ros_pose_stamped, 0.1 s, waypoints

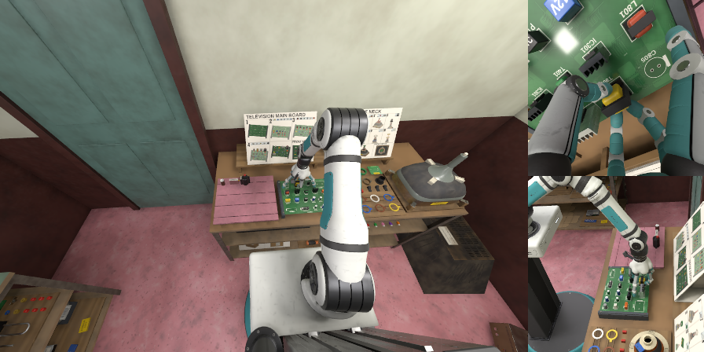R 601 -65 65, 0 0 -100, 100 -3 0, 28, tips 0 -21 146, 89 -29 145, 12 18 145, -12 18 145, -90 -29 145. Base. Camera 15 181 910, 61 -5 -79, -8 -100 0
pose: {position: {x: 0.6013, y: -0.0652, z: 0.0652}, orientation: {x: 0.717, y: 0.697, z: 0.000, w: 0.000}}
gripper: {position: 0.0276}
thumb: {thumb_x: 0.0000, thumb_y: -0.0212, thumb_z: 0.1457}
index: {index_x: 0.0895, index_y: -0.0291, index_z: 0.1448}
middle: {middle_x: 0.0124, middle_y: 0.0183, middle_z: 0.1446}
ring: {ring_x: -0.0123, ring_y: 0.0183, ring_z: 0.1452}
little: {little_x: -0.0900, little_y: -0.0289, little_z: 0.1446}
base: {forward: 0.0000, left: 0.0000, turn_left: 0.000}

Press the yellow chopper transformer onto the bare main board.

pose: {position: {x: 0.6003, y: -0.0647, z: 0.0636}, orientation: {x: 0.716, y: 0.698, z: 0.000, w: -0.001}}
gripper: {position: 0.0133}
thumb: {thumb_x: 0.0000, thumb_y: 0.0031, thumb_z: 0.1308}
index: {index_x: 0.0901, index_y: -0.0292, index_z: 0.1445}
middle: {middle_x: 0.0018, middle_y: 0.0020, middle_z: 0.1346}
ring: {ring_x: -0.0008, ring_y: 0.0008, ring_z: 0.1342}
little: {little_x: -0.0896, little_y: -0.0289, little_z: 0.1448}
base: {forward: 0.0001, left: -0.0001, turn_left: 0.000}
